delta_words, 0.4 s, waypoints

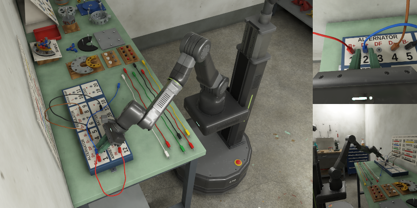R -250 1075 734, -66 69 -30, -41 0 91, 19. Base. Camera 1146, -1 74 67, 100 1 0

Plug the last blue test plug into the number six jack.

R right 48 up 66 away 52 tipaway 6 ccw 3 tipright 4 B500500500
